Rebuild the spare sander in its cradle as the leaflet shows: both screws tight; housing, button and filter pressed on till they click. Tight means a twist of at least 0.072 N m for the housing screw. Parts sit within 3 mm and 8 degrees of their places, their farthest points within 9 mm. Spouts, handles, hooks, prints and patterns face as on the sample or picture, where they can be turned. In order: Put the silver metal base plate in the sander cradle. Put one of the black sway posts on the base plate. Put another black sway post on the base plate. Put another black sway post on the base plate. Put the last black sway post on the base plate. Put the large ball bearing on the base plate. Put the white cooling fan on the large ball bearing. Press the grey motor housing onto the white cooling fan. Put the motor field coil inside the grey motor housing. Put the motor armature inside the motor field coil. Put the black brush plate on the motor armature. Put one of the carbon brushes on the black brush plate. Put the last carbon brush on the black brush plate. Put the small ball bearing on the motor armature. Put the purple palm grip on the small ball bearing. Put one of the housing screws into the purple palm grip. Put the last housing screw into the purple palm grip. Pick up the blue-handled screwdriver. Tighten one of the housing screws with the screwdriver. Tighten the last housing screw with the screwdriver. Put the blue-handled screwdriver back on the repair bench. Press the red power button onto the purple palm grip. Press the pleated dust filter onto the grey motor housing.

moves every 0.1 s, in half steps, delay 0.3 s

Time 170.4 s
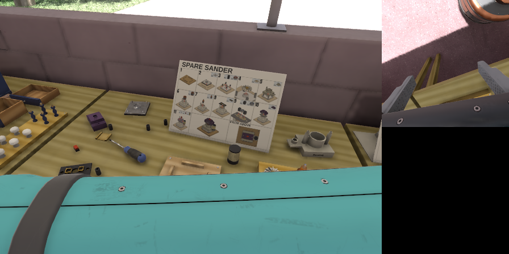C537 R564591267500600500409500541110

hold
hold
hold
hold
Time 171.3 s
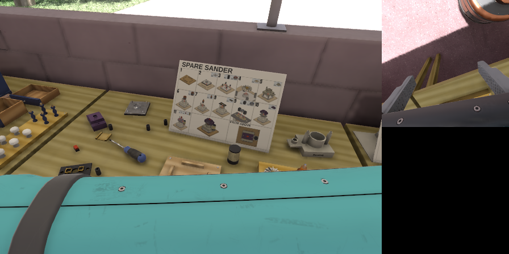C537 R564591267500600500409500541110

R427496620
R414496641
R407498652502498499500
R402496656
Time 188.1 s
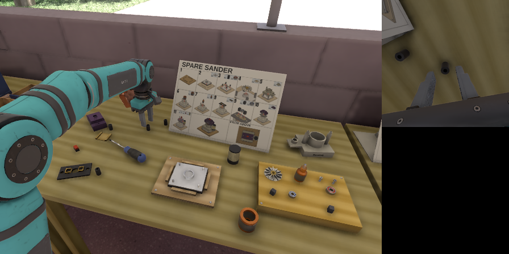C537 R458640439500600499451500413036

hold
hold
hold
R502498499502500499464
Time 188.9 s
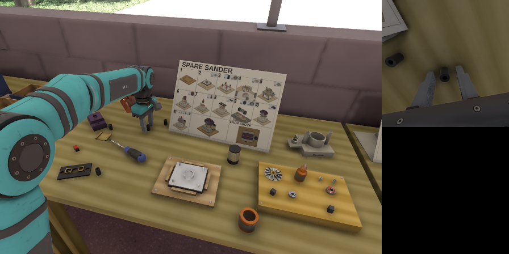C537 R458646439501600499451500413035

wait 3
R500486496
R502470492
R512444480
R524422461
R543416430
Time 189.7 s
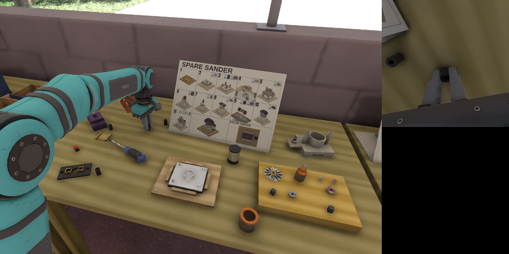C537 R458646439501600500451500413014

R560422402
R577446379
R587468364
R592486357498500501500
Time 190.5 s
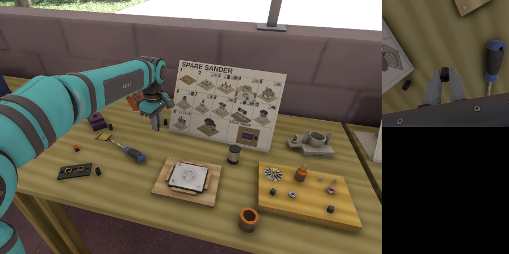C537 R473630415500600501451501413014

R568500391
R548510421
R533522448
R517530472
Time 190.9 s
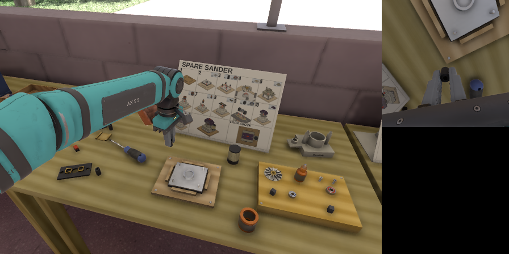C537 R487630393500600500451500413014

R507532487
hold
hold
R499502498
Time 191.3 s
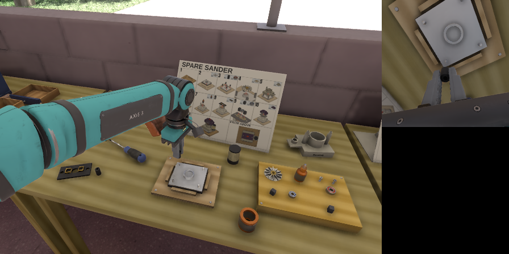C537 R494632383500600500451500413014

hold
hold
hold
hold
R497498499
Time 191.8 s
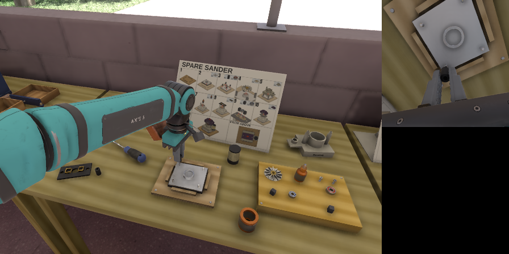C537 R494635382500600500451500413014

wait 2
R499500498
R500502496
R501506493501500502500
R501508493
R500508496
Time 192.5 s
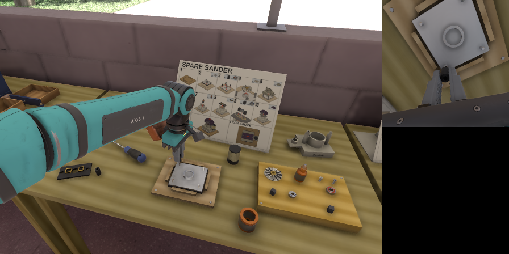C537 R494635382500600500451500413014

R499508498
R499508498
R499508498
R499506498
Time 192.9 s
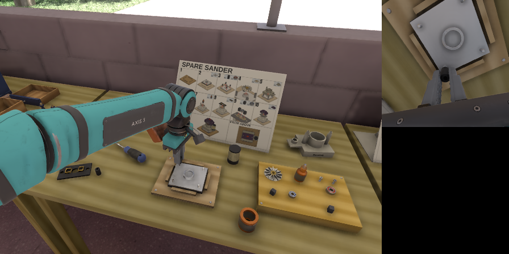C537 R494637382499600500451500413014

hold
hold
hold
R497506499
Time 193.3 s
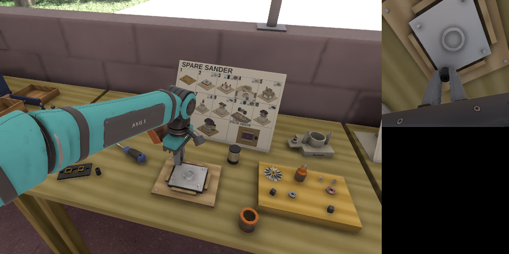C537 R494638382499600500451500413014

R497512499
R497518499
R499518498
R499512498
R499502498
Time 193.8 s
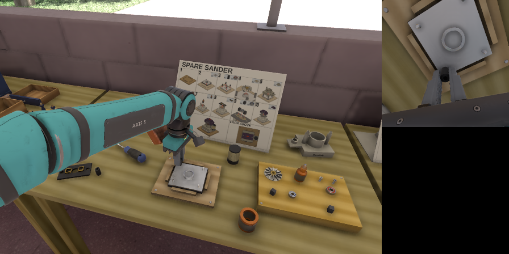C537 R494639382500600500451500413014

hold
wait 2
R497502499502500499510
R497502499502500499509
hold
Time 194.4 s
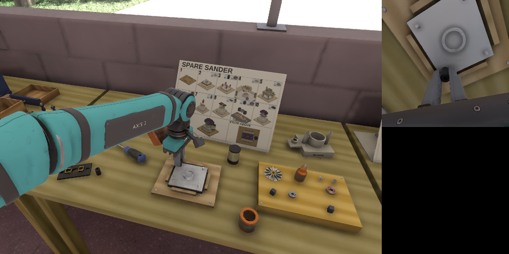C537 R494640382500600500451500413014

R499496498
R499490498
R499478498
R496462500
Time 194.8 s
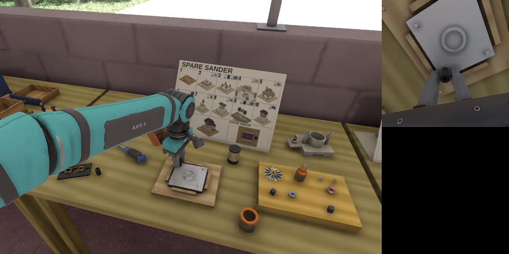C537 R494641382500600501451500413023

R491446505500502500500
R475448516500506500500
R452462534500512500500
R422480556500520500500
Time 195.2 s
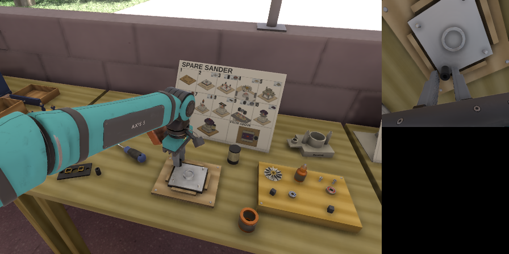C537 R494638382500600501451501413023

R391492579500528500500
R371496595500534500513
R358498604500536500500
R354498608501536502500
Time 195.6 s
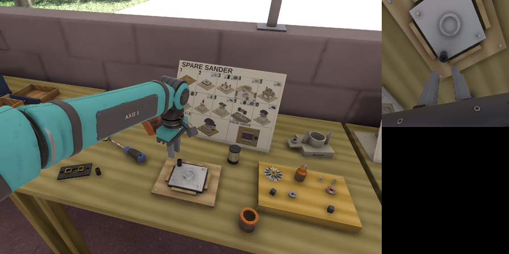C537 R488632386500600501447501415023

R351498609501538502500
R350498609501538501500
R350498608501538501500
R350500607502538501500
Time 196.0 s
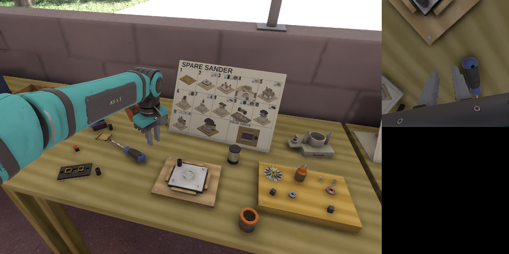C537 R468632402501600500432500427023

R350498608502538501500
R357502604502538501500
R367510598501534503500
R390518580501528503500
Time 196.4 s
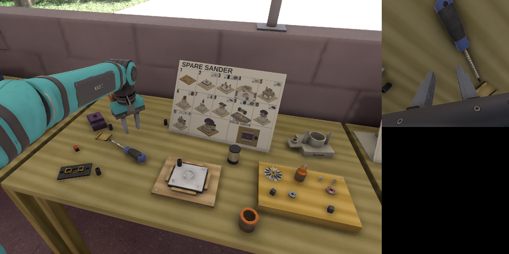C537 R445632419501600500419501442036

R418526560501522503500
R449526538
R474516520
hold
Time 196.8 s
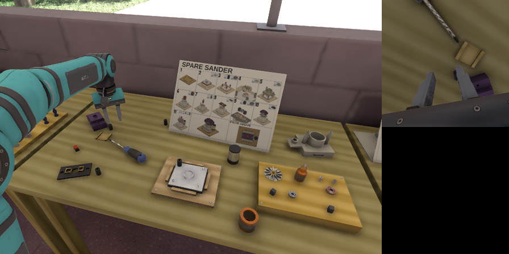C537 R424633435501600500409500458036

hold
R501498498500500500500
hold
R501500498
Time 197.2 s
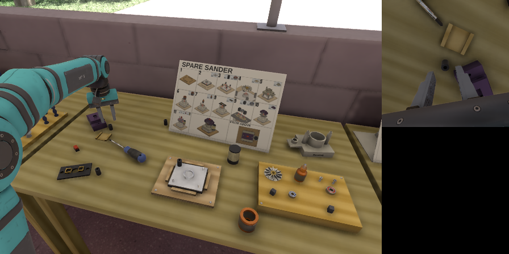C537 R417637440500600500407500464036

R501508496
R502516494500502500500
R502522494
R501522496
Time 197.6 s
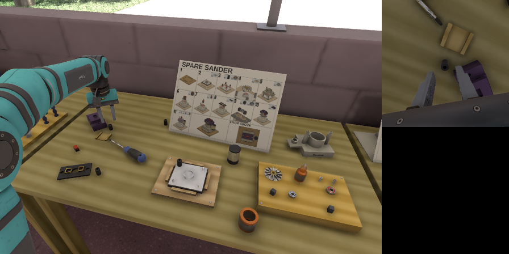C537 R417637440500600500407500464036

R501528496
R501534498
R501532498
R501526498
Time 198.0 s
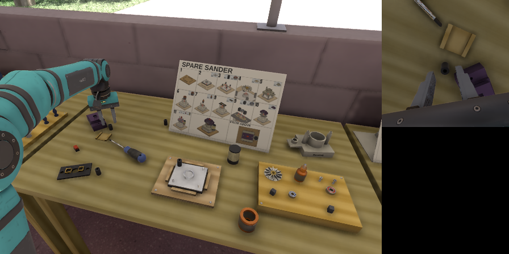C537 R417640439500600500406500465036

hold
hold
hold
R501498496500500500464
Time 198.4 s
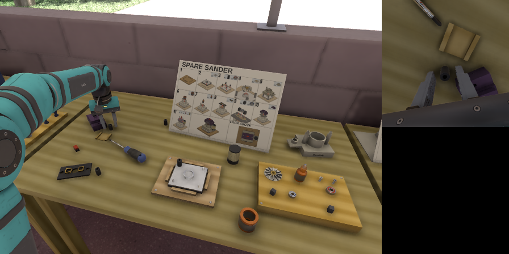C537 R417646439500600500406500465036

hold
hold
hold
hold
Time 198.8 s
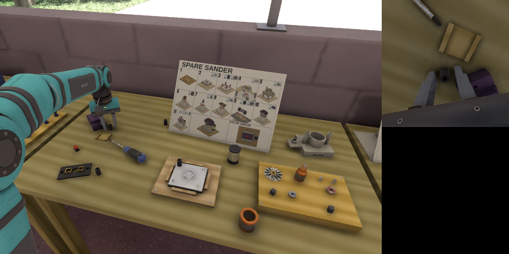C537 R417646439500600500406500465021

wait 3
R503496499
hold
R503496497
hold
hold
R501484496
R505468493
R519438479
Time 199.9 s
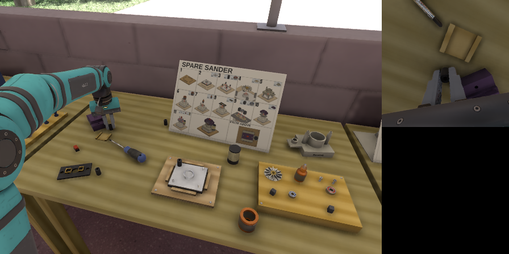C537 R418646439500600499406500465014

R537416458
R567412431
R589424405
R610452386
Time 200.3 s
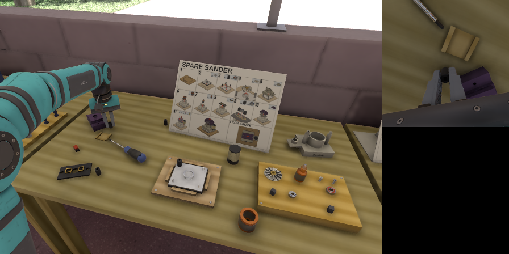C537 R419641438500600499406500465014

R621474373
R627490368
R628496367
R628498367
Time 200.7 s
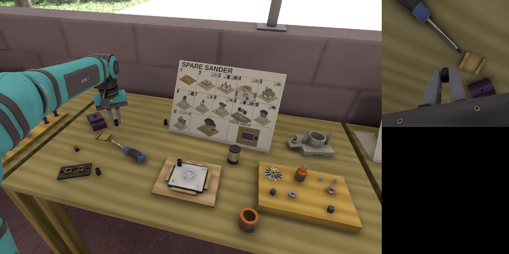C537 R432630424500600500406500465014

R628498365
R628498365
R628498365
R628498367
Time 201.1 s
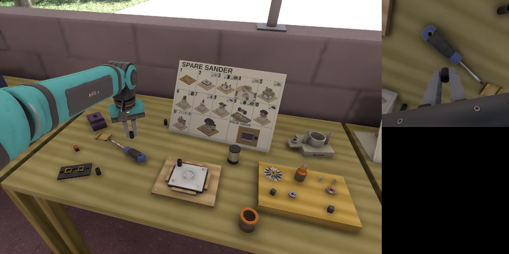C537 R452630404499600500406499465014

R625498368
R617498377
R603500392
R577510420
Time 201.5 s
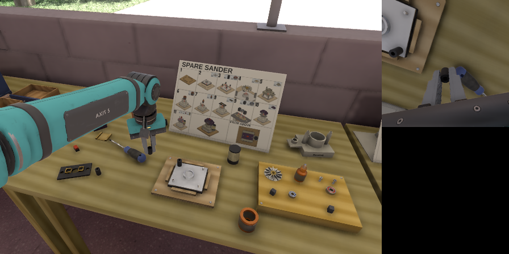C537 R472630383499600500406499465014

R553518445
R528528470
R512532485
R502524494
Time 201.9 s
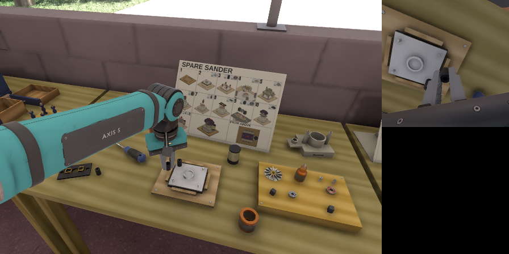C537 R487630367499600500406499465014

hold
hold
hold
hold
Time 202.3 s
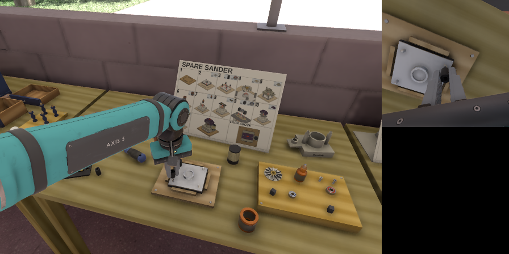C537 R490635364500600500406500465014

hold
hold
R498500499
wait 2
R499500497
R500502496
R500506496
R500508496
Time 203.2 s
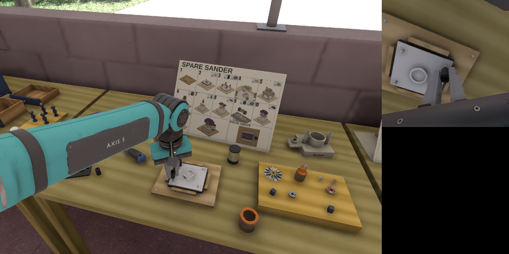C537 R490635364500600500406500465014

R500510496
R499510497502498501500
R499510497
R498508499
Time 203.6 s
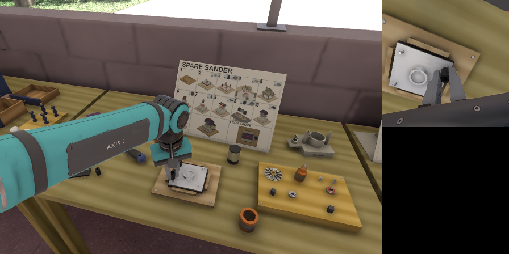C537 R490637364500600500406500465014

hold
hold
hold
R498508499
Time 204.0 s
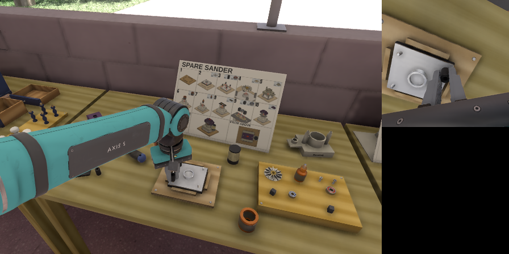C537 R490638364500600500407500464014

R498514499
R499518497
R499518497
R498512499
R498504499
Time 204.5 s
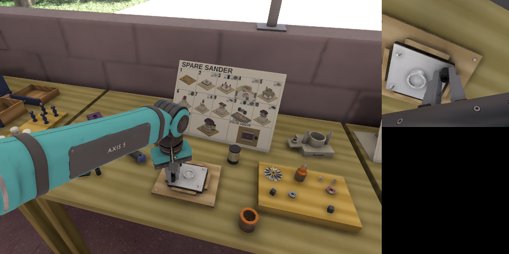C537 R490639364500600500407500464014

hold
hold
R498502499500500500510
R498502499500500500509
hold
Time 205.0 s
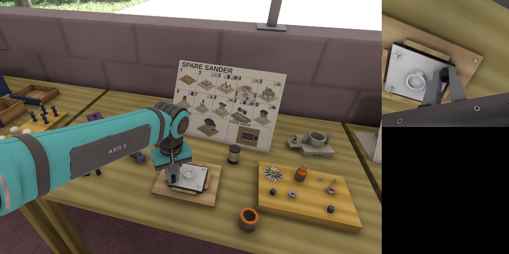C537 R490640364500600500407500464014

hold
R499496497
R499486497
R498470499
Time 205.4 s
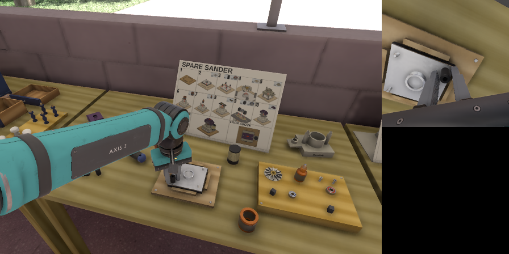C537 R490641364500600500407500464023

R494444500
R484428502
R457432507
R424450513
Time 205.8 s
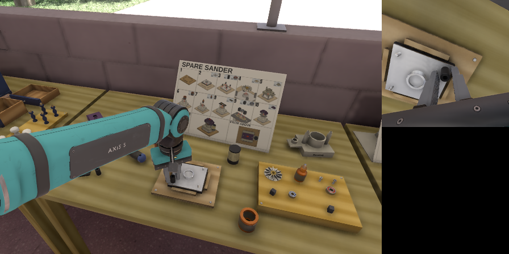C537 R490637364500600500407500464023

R385470520
R355486525500500500513
R334494530
R324498532
